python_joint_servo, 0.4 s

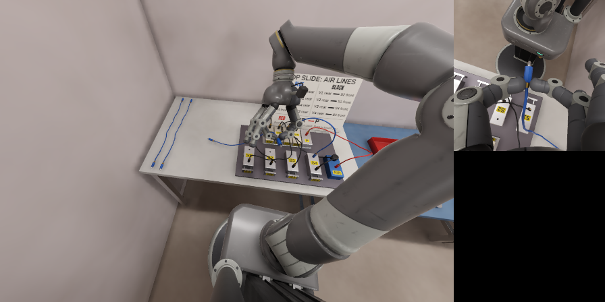R joints 48 24 77 102 -68 148 -137, 344 75 1144, -66 -14 -74, -34 93 13, 5, tips 0 -17 159, 30 95 176, 0 11 161, -30 95 176. Torso joints 689. Base. Head 13 57. Camera 8 172 1544, 53 12 -84, 22 -98 0
arm.servo_j([0.834, 0.427, 1.348, 1.778, -1.190, 2.590, -2.392])
arm.gripper.move(0.005)
arm.move_thumb(0.000, -0.017, 0.159)
arm.move_index(0.030, 0.095, 0.176)
arm.move_middle(0.000, 0.011, 0.161)
arm.move_ring(-0.030, 0.095, 0.176)
torso.move(0.689)
base.move(0.000, 0.000, 0.000)
head.move(0.220, 0.997)

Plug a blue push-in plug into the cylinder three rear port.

arm.servo_j([0.964, 0.459, 1.379, 1.771, -1.264, 2.349, -2.454])
arm.gripper.move(0.000)
arm.move_thumb(0.000, 0.001, 0.147)
arm.move_middle(0.000, -0.017, 0.140)
torso.move(0.690)
